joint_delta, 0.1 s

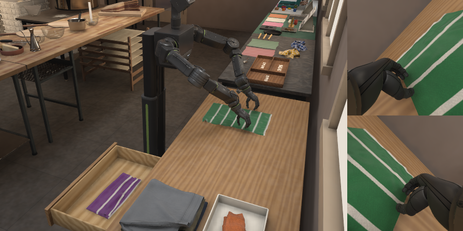R joints 76 30 -117 84 31 -45 91, 577 -137 852, 0 0 -100, 100 3 0, 31, tips 13 18 104, 17 61 105, 4 61 105, -11 61 102, -23 64 91. L joints 73 28 -114 82 33 -46 87, 580 112 851, 0 0 -100, -100 5 0, 31, tips 12 -18 104, 17 -61 106, 3 -61 105, -11 -62 102, -24 -63 92. Torso joints 822. Base. Camera 825 -1805 1836, -34 80 -49, 92 40 1

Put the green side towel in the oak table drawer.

R492490492483492508514499t500499500i500500500m500500500r500500500 L487496502487482507509501t500500500i501499500m500499500r500500500l500501501 B500500500
